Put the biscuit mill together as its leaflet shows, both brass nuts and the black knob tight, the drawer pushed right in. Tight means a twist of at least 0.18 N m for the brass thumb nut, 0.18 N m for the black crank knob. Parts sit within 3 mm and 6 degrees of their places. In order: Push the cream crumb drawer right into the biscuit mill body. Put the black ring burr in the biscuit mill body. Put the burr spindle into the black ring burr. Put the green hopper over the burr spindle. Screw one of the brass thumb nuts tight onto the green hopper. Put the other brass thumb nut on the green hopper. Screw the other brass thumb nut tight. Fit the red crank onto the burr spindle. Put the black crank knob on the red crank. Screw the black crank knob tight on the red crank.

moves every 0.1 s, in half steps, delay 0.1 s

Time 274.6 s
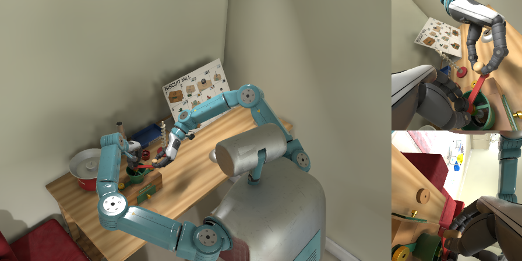C541 R465774516424564494508500400016t515531625i521561626m505564625e558706540 L443774514500600499465500406032t515477624i521430625m504430626e442734423

R498500501 L503468496506500503500i500498500
R499500503t501510497i499493498m500495498 L507456492514500509500t500502500i500498500m500498500e495480469
Rt501503499i500498499m500498499e504508507 L515444485524500515500t500507500i500493500m500493500e494474449
Rt500499500i500501500m500501500 L521438480531500520500e492476429
Rt500499500i500502500m500502500e505508509 L526444477536500522500
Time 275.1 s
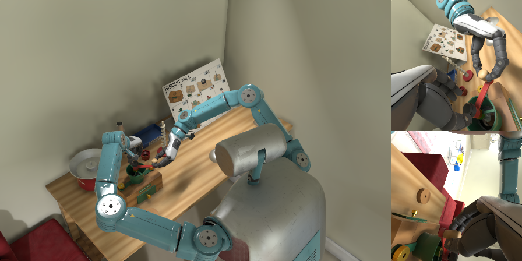C541 R465774516424564494508500400018t515530625i521562625m505564625e559707542 L445763513492599512465509407043t515482625i521424626m504424626e441728413

R503498501t500499500i500502500m500502500 L525454475536500522500
R510492502t500498500i500502500m500502500e515500510 L521470480529500516500
R519482501499500498500t500494500i500506500m500505500e523492510 L517482484519502510500
R529470503502502495500t500490500i500511500m500511500e530478505
R533460503505502488500t500499500i500502500m500502500e530464493 L504498498
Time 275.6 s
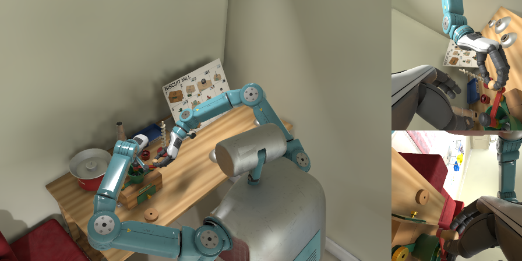C541 R468772517424565494508500400027t515525625i522567626m505569625e564706544 L450753508478591537462527411049t515485624i521421626m504421626e440728400

R531446504509502475500t500497500i500504500m500504500e517446468 L500500500500500500500
R527438504514504463500t501493500i500507500m499507500e502438449
R518438500518506457500e483446439
R511448499517506455500m500505500e469466442
R505462502513506464500m500501500e468484456
